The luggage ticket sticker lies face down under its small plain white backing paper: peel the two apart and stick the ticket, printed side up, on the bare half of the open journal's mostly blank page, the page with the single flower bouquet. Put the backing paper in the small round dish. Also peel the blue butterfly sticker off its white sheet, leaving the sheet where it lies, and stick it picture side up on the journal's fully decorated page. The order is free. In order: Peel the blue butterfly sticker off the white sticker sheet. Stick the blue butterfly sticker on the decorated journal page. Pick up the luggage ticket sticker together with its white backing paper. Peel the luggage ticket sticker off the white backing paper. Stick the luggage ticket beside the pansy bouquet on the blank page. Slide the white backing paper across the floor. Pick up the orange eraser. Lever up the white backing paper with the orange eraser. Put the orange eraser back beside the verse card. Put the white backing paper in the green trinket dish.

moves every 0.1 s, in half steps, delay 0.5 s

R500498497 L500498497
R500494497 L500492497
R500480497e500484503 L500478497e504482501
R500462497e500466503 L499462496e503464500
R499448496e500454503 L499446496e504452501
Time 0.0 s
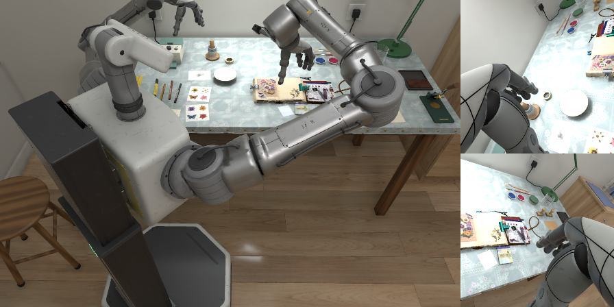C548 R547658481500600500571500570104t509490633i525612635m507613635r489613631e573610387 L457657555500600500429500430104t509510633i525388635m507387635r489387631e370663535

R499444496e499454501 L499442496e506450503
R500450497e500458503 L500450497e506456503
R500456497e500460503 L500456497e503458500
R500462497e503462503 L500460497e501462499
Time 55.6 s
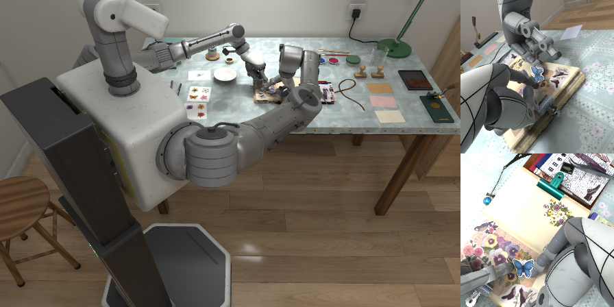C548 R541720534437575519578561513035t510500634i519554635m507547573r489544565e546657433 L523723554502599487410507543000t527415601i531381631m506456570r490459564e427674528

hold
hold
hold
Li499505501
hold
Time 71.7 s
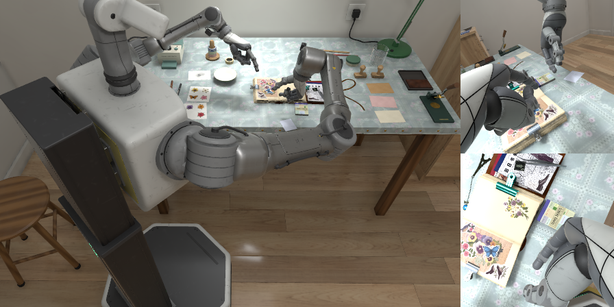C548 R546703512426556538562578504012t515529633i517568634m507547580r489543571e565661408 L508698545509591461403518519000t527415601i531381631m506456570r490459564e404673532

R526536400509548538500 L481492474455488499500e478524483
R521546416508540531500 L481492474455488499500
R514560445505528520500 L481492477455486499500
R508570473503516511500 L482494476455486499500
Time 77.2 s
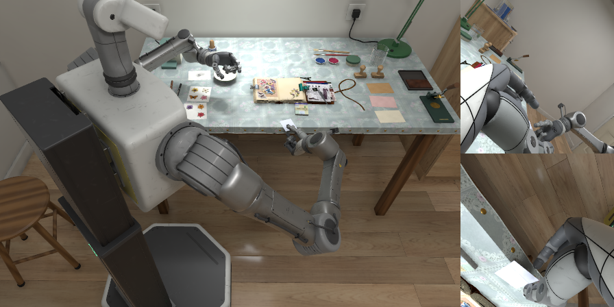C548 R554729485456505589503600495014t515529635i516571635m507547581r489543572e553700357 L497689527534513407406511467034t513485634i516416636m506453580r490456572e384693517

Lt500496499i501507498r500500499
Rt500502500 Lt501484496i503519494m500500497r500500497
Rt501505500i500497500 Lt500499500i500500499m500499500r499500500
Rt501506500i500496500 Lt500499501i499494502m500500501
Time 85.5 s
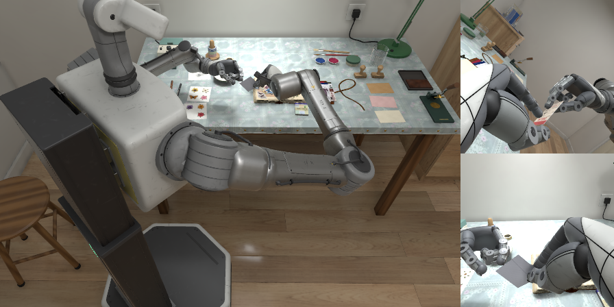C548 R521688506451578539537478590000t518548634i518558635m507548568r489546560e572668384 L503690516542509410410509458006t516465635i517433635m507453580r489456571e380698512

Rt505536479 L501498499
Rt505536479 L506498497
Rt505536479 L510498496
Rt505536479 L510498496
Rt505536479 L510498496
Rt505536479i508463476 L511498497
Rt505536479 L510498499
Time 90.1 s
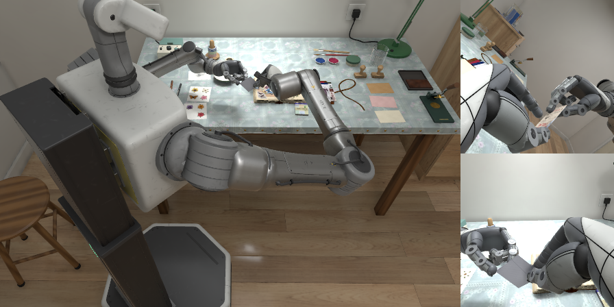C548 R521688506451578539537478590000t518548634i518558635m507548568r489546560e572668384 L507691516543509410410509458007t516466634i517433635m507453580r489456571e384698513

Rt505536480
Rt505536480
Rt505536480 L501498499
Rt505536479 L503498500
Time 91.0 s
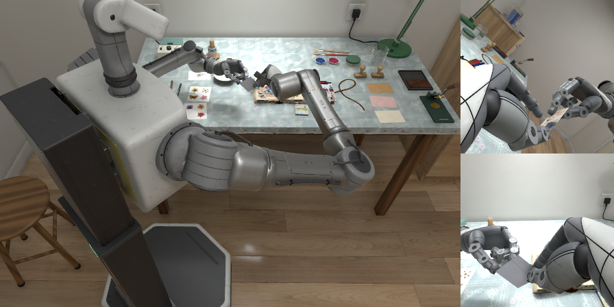C548 R521688506451578539537478590000t518548634i518558635m507548568r489546560e572668384 L508690517543509410410509458007t516466635i517433635m507453580r489456571e384698513

Rt505536479 L509498495t501496499
Rt505536479 L507498493
Rt505536479 Lt501494499
Rt505536480 L503496494
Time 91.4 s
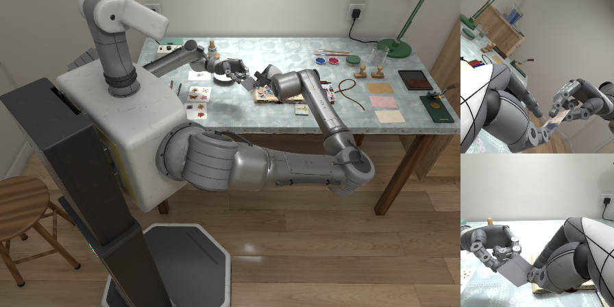C548 R522688506451578539537478590000t518548634i518558635m507548568r489546560e572668384 L509690518543509410410509458008t516467634i517433635m507453580r489456571e386698514

Rt505536480 Lt501493499
Rt505536480 Lt501493499
Rt505536479 Lt501492499
Rt505536479
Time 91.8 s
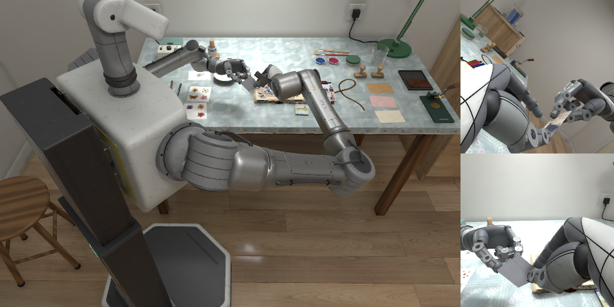C548 R522688506451578539537478590000t518548634i518558635m507548568r489546560e572667384 L510691518542509410410509458010t515469634i517433635m507453580r489456571e387698514

Rt505536479 L497498497t502492499
Rt505536480 L494498497501502499500
Rt505536480 L496496499509508497500t502492498
Rt505536479 L500494497514514497500
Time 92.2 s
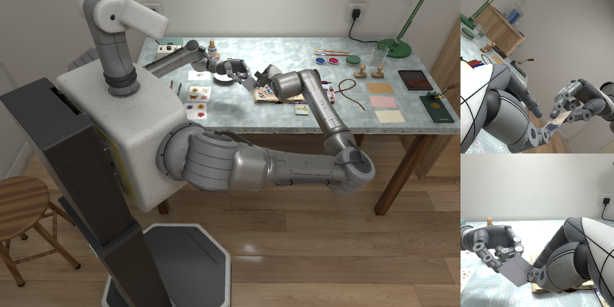C548 R522688506451578539537478590000t518548634i518558635m507548568r489546560e572667384 L510690518542509410410509458009t515468634i517433635m507453580r489456571e387698514

Rt505536479 L504494496520520498500
Rt505536479 L504492496523522495500t501496499
Rt505536479 L506490494524524493500t501498499
Rt505536479 L504492493523524495500
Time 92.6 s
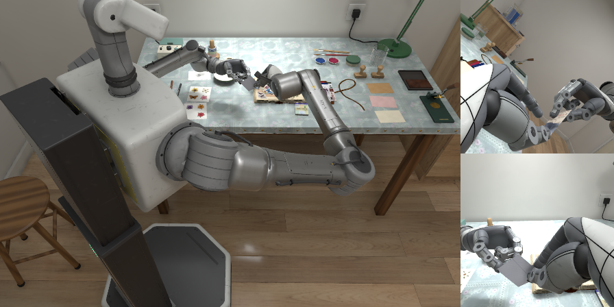C548 R522688506451578539537478590000t518548634i518558635m507548568r489546560e572668384 L510691518542509410409509459006t516465635i517433635m507453580r489456571e387698514

Rt505536479 L503494494520518498500t500499500
Rt505536479 L501494499514512497500
Rt505536479 Lt500501500
Rt505536479
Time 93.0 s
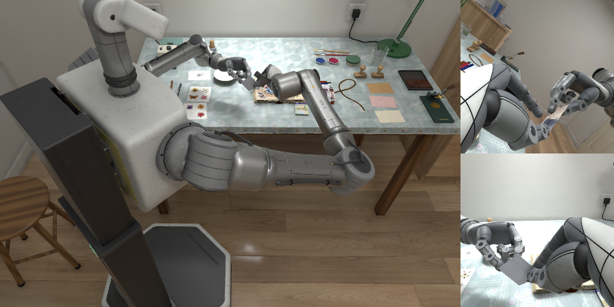C548 R522688506451578539537478590000t518548634i518558635m507548568r489546560e572668384 L509690517531520407405516472003t517462634i517433635m507453580r489456571e393695517

R499498499t505536479 Lt500501500
Rt505536479 Lt500501500
Rt505536479 Lt500501500
Rt505536479 L499500499t500501500
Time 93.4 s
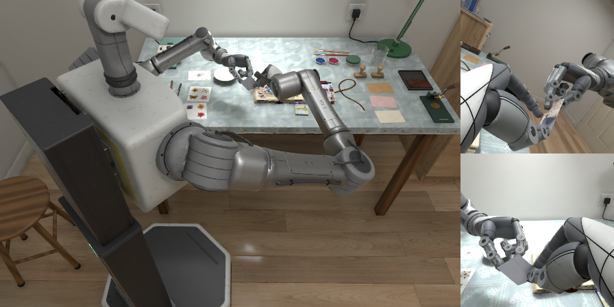C548 R521688506451578539537478590000t518548634i518558635m507548568r489546560e572668384 L510690517519531407403521487004t516463634i517433635m507453580r489456571e399691521

Rt505536479 L497500500t500502501
Rt505536479 L496502499
Rt505536479 L496502499
Rt505536479
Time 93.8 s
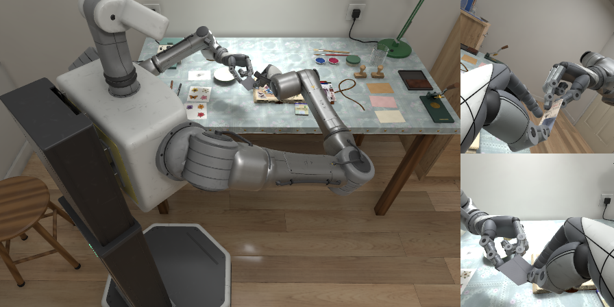C548 R521688506451578539537478590000t518548634i518558635m507548568r489546560e572668384 L510690517519532407403521488005t516464634i517433635m507453580r489456571e399691521

Rt505536479 Lt500502500
Rt505536479
Rt505536479 L499498499
Rt505536479
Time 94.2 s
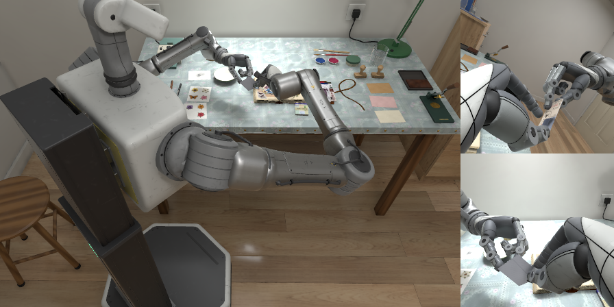C548 R521688506451578539537478590000t518548634i518558635m507548568r489546560e572668385 L509690517519532407403521488006t516465634i517433635m507453580r489456571e399691521

Rt505536479 Lt500499500
Rt505536479 L501498499
Rt505536479 L503498500
Rt505536479 L504498501
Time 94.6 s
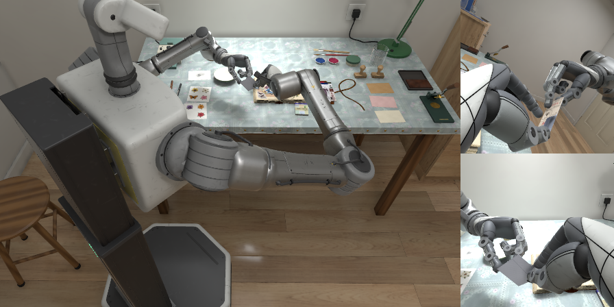C548 R521688506451578539537478590000t518548634i518558635m507548568r489546560e572668384 L509691517519532407403521488007t516466634i517433635m507453580r489456571e399691521

Rt505536479 L504500501
Rt505536479
Rt504536480i508462475
Rt504536480
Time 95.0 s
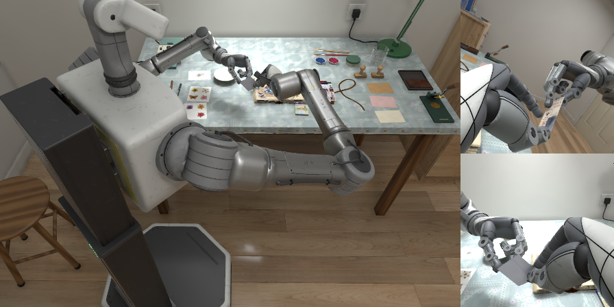C548 R521688506451578539537478590000t518548634i518558635m507548568r489546560e572668384 L509691518519532407403521488007t516466634i517433635m507453580r489456571e399691521

Rt504536479
Rt504536479
Rt504536479 L500496497
Rt504536479 L503494497
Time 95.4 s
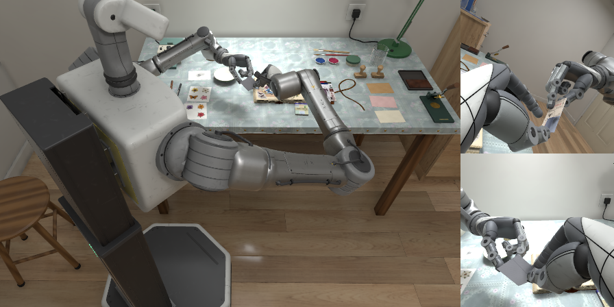C548 R521688506451578539537478590000t518548634i518558635m507548568r489546560e572668384 L510691518519532407403521488007t516466634i517433635m507453580r489456571e400691521

Rt504536479 L504490496
Rt504536479 L506490494
Rt504536480 L506492494
Rt504536480 L506494494
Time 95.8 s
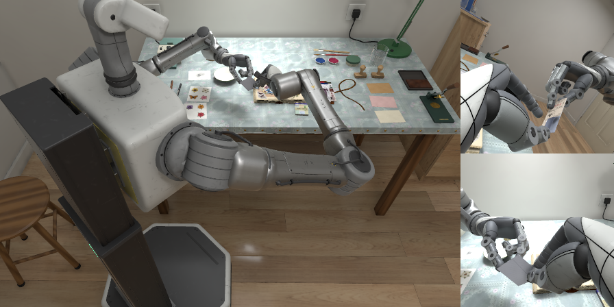C548 R521688506451578539537478590000t518548634i518558635m507548568r489546560e572668384 L510691518519532407403521488007t516466634i517433635m507453580r489456571e400691521

Rt504536479 L506494494
Rt504536479 L506494494
Rt504536479 L503496494
Rt504536479 L501498496
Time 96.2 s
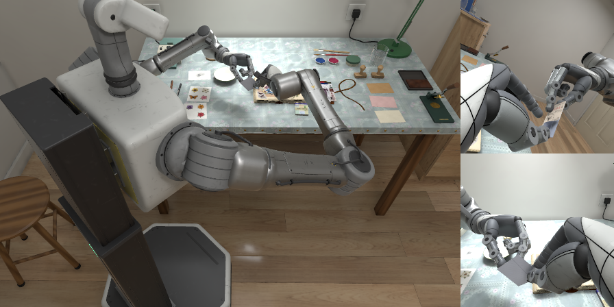C548 R521688506451578539537478590000t518548634i518558635m507548568r489546560e572668384 L511689518519532407403521488006t516466634i517433635m507453580r489456571e401691521

Rt504536479 L500498497
Rt504536479
Rt504536479
R499496499500498497500t504536480 L500498497500500503500
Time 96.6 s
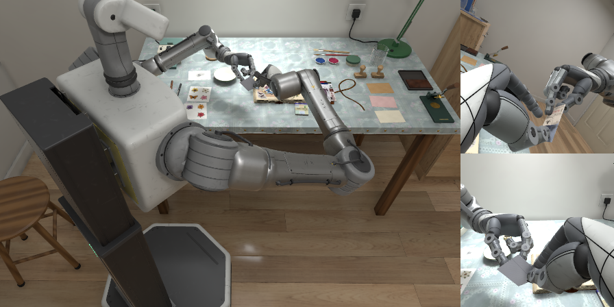C548 R521688506451578539537478590000t518548634i518558635m507548568r489546560e572668384 L512689517518532407403521488006t516466634i517433635m507453580r489456571e402691521

R499494499502498493500t504536480 L500498497500502508500
R499492499500496489500t504536479 L500500497500504511500
R499492499500496486500t504536479 L501500499500504514500
R497490500500496483500t504536479 L503502497500504517500e514476517
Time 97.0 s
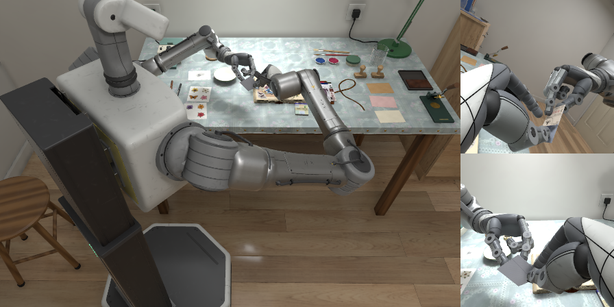C548 R521688506451578539537478590000t518548634i518558635m507548568r489546560e572668384 L512689517519532407403521488006t516465634i517433635m507453580r489456571e402691521

R497490500502496482500t504536479 L503502497500504517500
R494488500502494482500t504536480 L503500497500506517500
R496490499502494482500t504536480 L503500497501506518500
R497490500500494483500t504536480 L503500497501506518500
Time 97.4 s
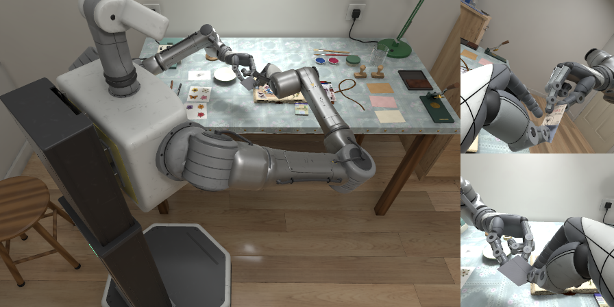C548 R521687506455581538534476591000t518548634i518558635m507548568r489546560e572666385 L513689517515532407402516490006t516465634i517433635m507453580r489456571e402689522

R497490500500496483500t504536479 L501500499500504517500
R494490500500496486500t504536479 L500500497500504514500
R494490500502496487500t504536479 L500500497500504511500
R496494499500496492500t504536479 L501498496500502508500
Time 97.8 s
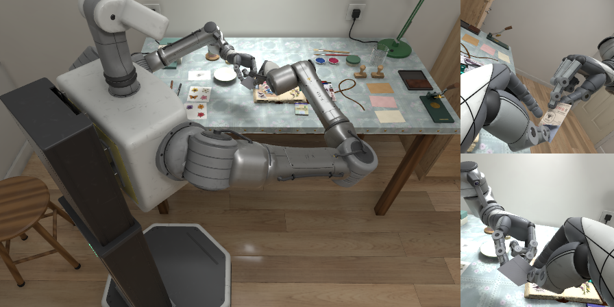C548 R521686506464585538527471592000t518548634i518558635m507548568r489546560e573662387 L513690517507533406400503493006t516465634i517433635m507453580r489456571e404685525

Rt504536480
Rt504536480 L500498497
Rt504536480
Rt504536480
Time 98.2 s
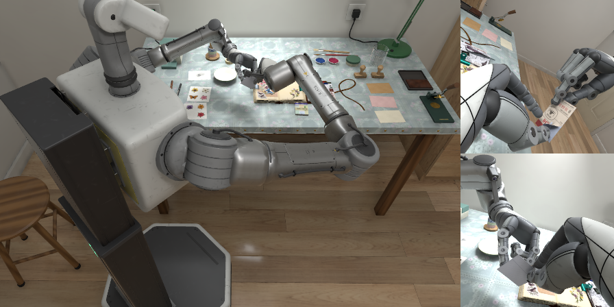C548 R521684507473589537521468592000t518548634i518558635m507548568r489546560e574659390 L513690517501533406400491496006t516465634i517433635m507453580r489456571e407681528

Rt504536479 L497498497t501496500i500503500
Rt505536479 L493500496t501495500i500504500
Rt505536479 L490500496t501495500i500504500
Rt504536480 L487500496t501496500i501505500
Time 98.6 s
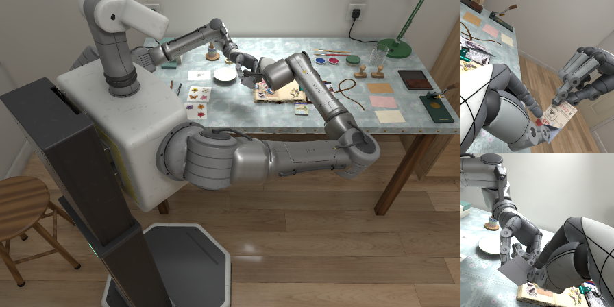C548 R521684507475590537519468593000t518548634i518558635m507548568r489546560e574657391 L513690517499533406401489497006t516465634i517433635m507453580r489456571e408680528

Rt504536480 L490498496t501496500i501505500
Rt505536480 L493500496t501496500i501505500
R500498497t505536480 Lt501496500i500505500
Rt505536480 L497498497t500499500i500503500
Rt505536479 Lt502484494i503516493m500500498r500500498
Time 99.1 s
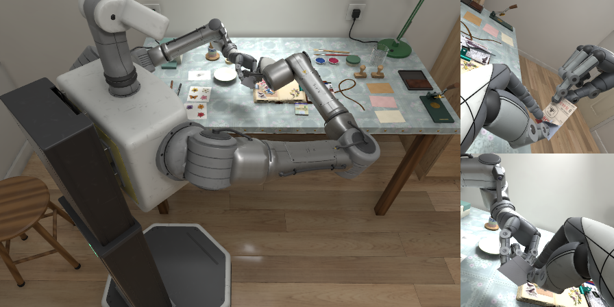C548 R521684507474589537519468593000t518548634i518558635m507548568r489546560e574657391 L512691516499533406401489497000t517461634i517437635m507453580r489456571e407680528

Rt505536479 Lt503471486i506529484m500500496r500500497
Rt505536479 Lt503472486r500500497
Rt505536480 Lt503472486i505530483m500500497r500500497
Rt505536480 Lt504469484i507533481m500500497r500500497
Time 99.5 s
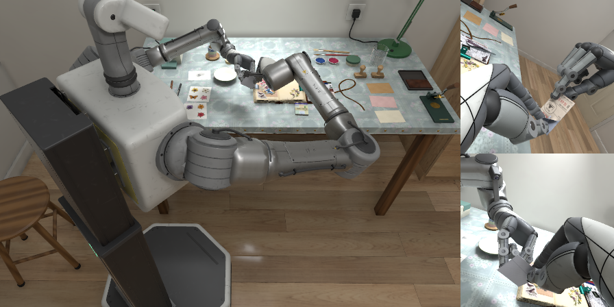C548 R521684507474590537519468593000t518548634i518558635m507548568r489546560e574657391 L511691516499533406401489497000t517457635i518441636m507453580r489456571e405681528

Rt505536480 Lt504466481i508536477m500500497r500500497
Rt505536480 Lt504465480i508537476m500500497r500500497
Rt505536480 L499498501t504465480m500500497r500499497
Rt505536480 L499498504t504466480m500500497r500499497
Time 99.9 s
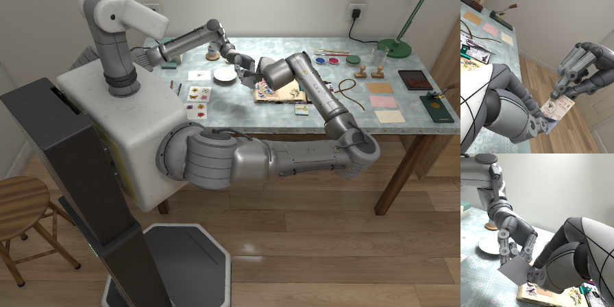C548 R521684507474589537519467593000t518548634i518558635m507548568r489546560e574657391 L511691516499533406401489497000t518454633i518443635m507453577r489456569e405681528

Rt505536480 L497498506t504466480m500500497r500499497
Rt505536480 L497498508t504466481m500500497
Rt505536480 L496498510t504466481m500499497r500499498
Rt505535480 L496498510t503467481
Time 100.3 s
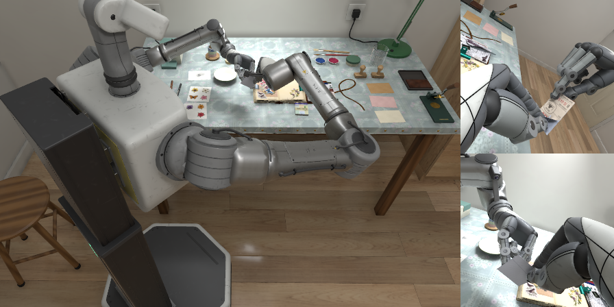C548 R521684507474589537519467593000t518548634i518558635m507548568r489546560e574657391 L511691516499533406401489497000t518454633i518444635m507453573r489456565e405681528

Rt505535480 L494498508t503467481r500499499
Rt505535480 L496498507t503467481
Rt505535480 Lt503467481
Rt505535480 Lt503467481
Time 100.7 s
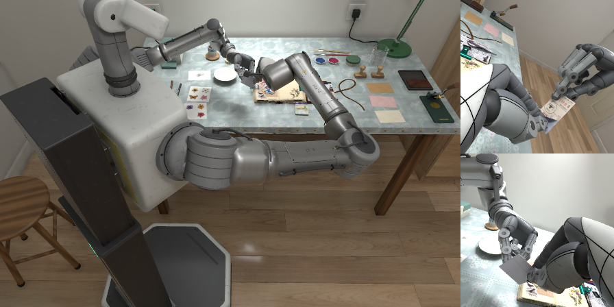C548 R521684507474589537519467593000t518548634i518558635m507548568r489546560e574658391 L511691517499533406401489497000t518453633i518443635m507452570r489455561e406680528

Rt505535480 Lt503467481i508538475
R503496494501500499500t503528486i506468482 Lt503467481
Rt502521491i505474487 Lt503467481
Rt502516493i504478490 Lt503467481
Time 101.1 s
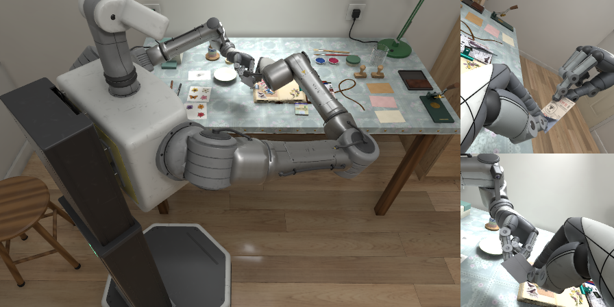C548 R520684507474589537519467593000t518548634i518558635m507548568r489546560e574658391 L510691518499533406401489497000t518453633i518443635m507451568r489454560e406680528

Rt501513495i503481492 Lt503467481
Rt501511496i503484493 Lt503467482
Rt501509497i502485494 Lt503467482
Rt501507497i499486494 Lt503467481
Ri500488495 L496500504t503468482
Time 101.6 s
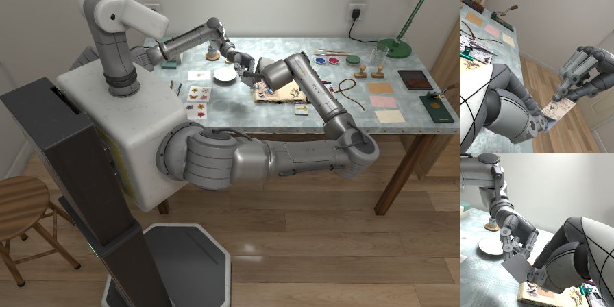C548 R520684507475589537519467592000t518548634i518558635m507548568r489546560e574658391 L510691518499533406401489497000t518453633i518443635m507451568r489454560e406680528

L494500506t503468482
Rt501507498i500489496 L491502508t503468482
Ri501490496 L489504508t502468482
L489504508t502468482
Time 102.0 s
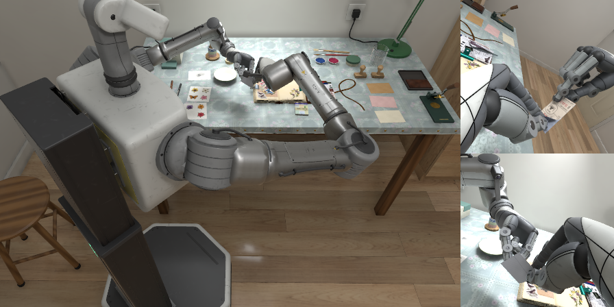C548 R520684507475589537519467592000t518547634i520559636m507548568r489546560e574658391 L510691519499533406401489497000t518453633i518443635m507451568r489454560e406680528

R507494493t501506498 Lt502469482i508539474
Lt502469483
Rt501505498 Lt502469483
Lt502469483
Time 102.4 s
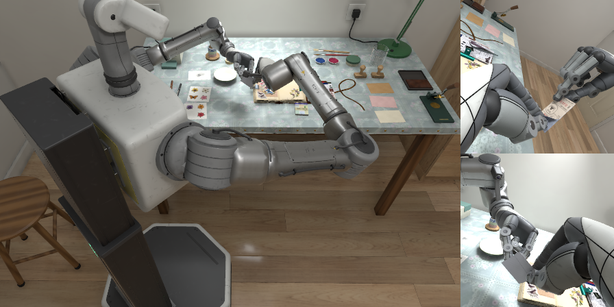C548 R520684507474589537519467592000t518547634i517559635m507548568r489546560e574658391 L510691519499533405401489497000t518452633i518442635m507451568r489454560e406680528

Rt501513495i503482492m500500501r500500501 Lt502470483
Rt503522490i506473487 Lt502470483i509540474
Rt503524489i506471486 Lt502470483
Rt503524489 L496500504t502470483
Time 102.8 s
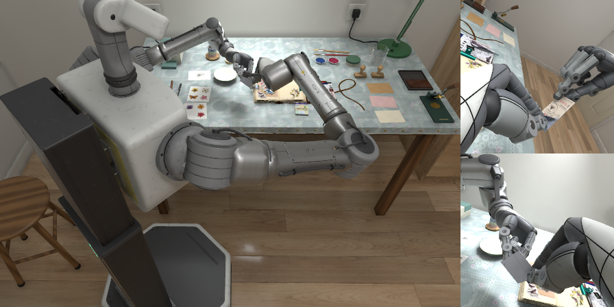C548 R520684507474589537519467593000t518547634i517560635m507548568r489546560e574658391 L509691519499533405401489497000t518452632i518442635m507451568r489454560e405680528

R506494494t503523489i506471485m500500499r500500499 Lt502470483
Rt503523489 Lt502470483
Rt503523489 Lt502470483
Rt503523489 L496500507t502470483
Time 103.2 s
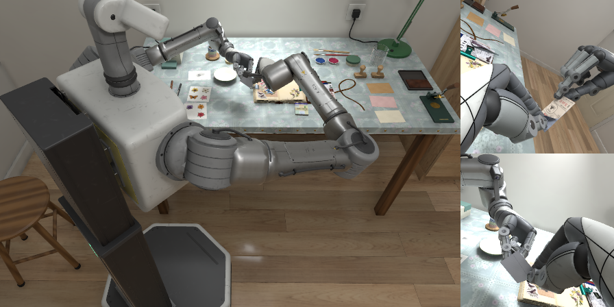C548 R520684507474589537519467593000t518548634i517559635m507548569r489546561e574658391 L509691519499533405401489497000t518452633i518442635m507451568r489454560e405680528

Rt503523489 L497498508t502470483i509540473
Rt503523489 L498498513t501470483
Rt502523490 L498498513t501470483
Rt502523489 L498500516t501470483
Rt502523489 L498500516t501470483
Rt502522490 L498498516t501470483
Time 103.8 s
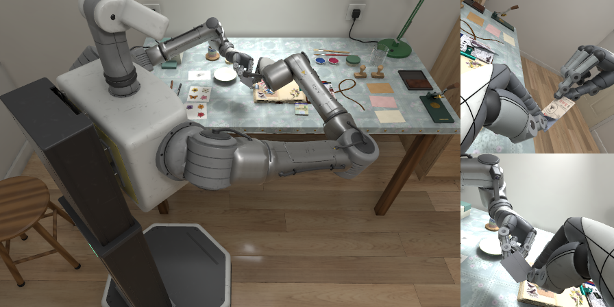C548 R520684507474589537519467592000t518548634i518559635m507548568r489546560e574658391 L509691520499533405401489497000t518452633i518442635m507452568r489454560e406680528

Rt502522490 L497498517t501470483
Rt502522490 Lt501470483
Rt503525487i506472486 Lt504467480i508538476
Rt503525487 Lt504467480
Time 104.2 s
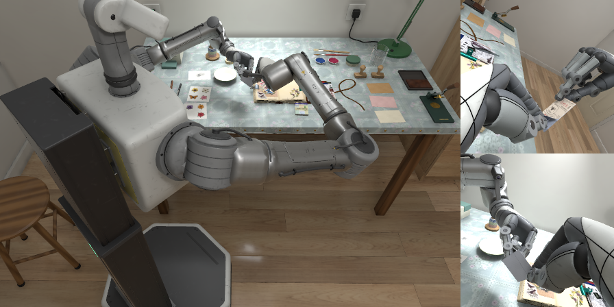C548 R520684508474589537519467592000t518549634i517559636m507548568r489546560e574658391 L510691521499533405401489497000t518452633i518442635m507452568r489454560e407679529

Rt503524488 Lt504467480
Rt503523488 Lt504468481
Rt502523489 L497498508504502499500t504468481
Rt502523489 L500496503510506496500t504468481
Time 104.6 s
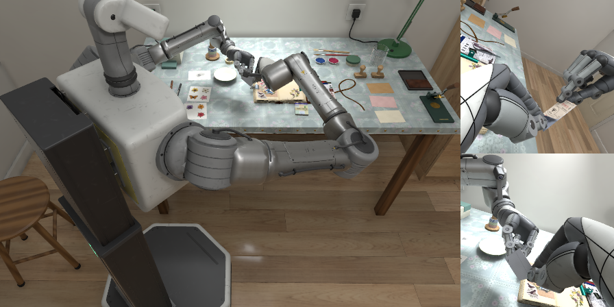C548 R520684508474589537519467592000t518549634i517560636m507548568r489546560e574658391 L510691522499533405401489498000t518452632i518442635m507452568r489454560e408679529

Rt502523489 L503494500513508493500t504468481
Rt502523488 L504492499516510493500t504468481
Rt502523488 L504490496517510492500t504468481
Rt502523488 L504490496519510490500t504468481
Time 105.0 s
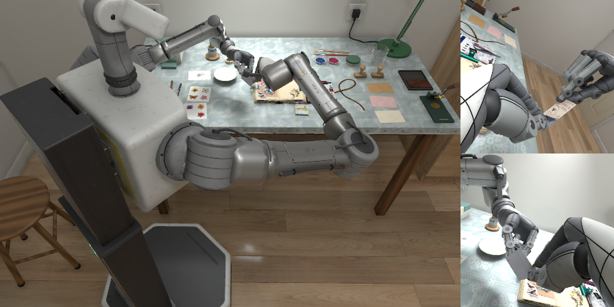C548 R520684508474589537519467592000t519550633i517561636m507548568r489546560e574658391 L510691522499533405401489497000t518451632i518441635m507452568r489454560e408679529

Rt502523489i506471486 L503490497517512489500t504468481
Rt503524488 L503490497517512489500t504468481
Rt502524488 L503490497517512492500t504468481
Rt502524488 L503490497517512492500t504468481
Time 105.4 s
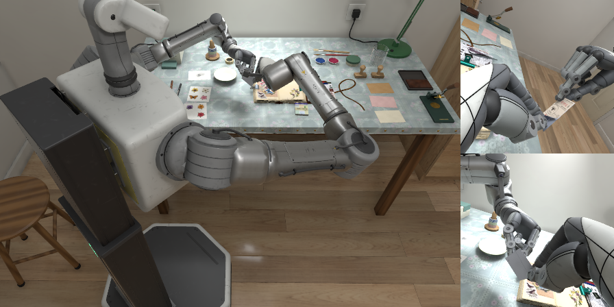C548 R520684507475589537519467592000t519550633i517561636m507548568r489546560e574658391 L511690522495540409400493502000t518451632i518442635m507452568r489454560e410677530

Rt502524488 L503490497517512489500t504468481
Rt502524488 L503490497517512489500t504467481
Rt502524488 L503490497519512490500t504467481
Rt502524488 L503490497517512492500t504467481
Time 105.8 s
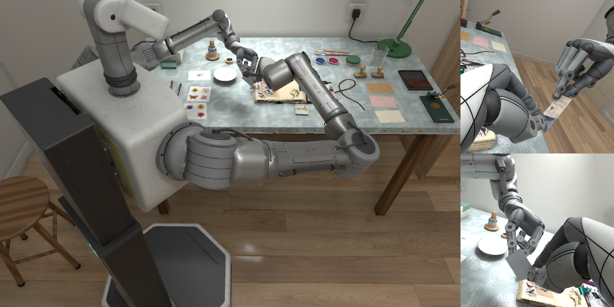C548 R521684507475589537519467592000t518550633i517560636m507548568r489546560e574658391 L512689521491551415400499510000t518451632i518442635m507452568r489454560e413676530

Rt502524488 L501492499516512490500t504467481
Rt502524488 L500492497516512490500t504467480
Rt502524488 L500494497513508493500t504467480
Rt502524488 Lt504467480
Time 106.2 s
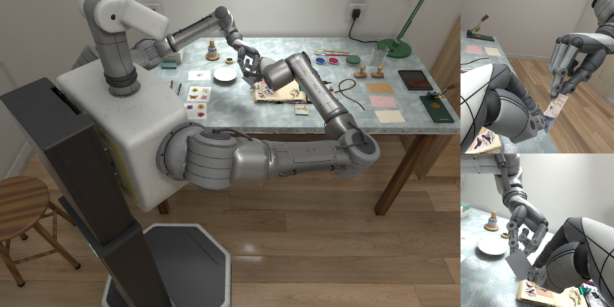C548 R521684507475589537519467592000t518550633i517560636m507548568r489546560e574658391 L513688521488562422402504518000t518451632i518442635m507452568r489454560e415674531

Rt502524488 Lt504467481
Rt502524488 Lt504467481
Rt502524488 Lt504467481
Rt502524488 L500494500503502497500t504467481
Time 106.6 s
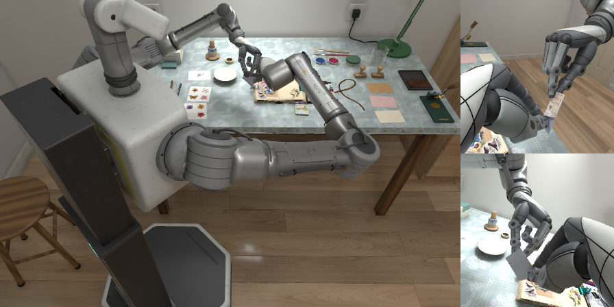C548 R521684507475589537519467592000t518550633i517560636m507548568r489546560e574658391 L513688521486571431404507527000t518451632i518442635m507452568r489454560e417672532

Rt502524488 L503492500509506495500t504467481
Rt502524488 L504488499513510493500t504467480
Rt502524488 L504488499517512492500t504467480
Rt502524488 L506488500516512490500t504467480
Rt502524488 L504488499516510490500t504467480e511482506
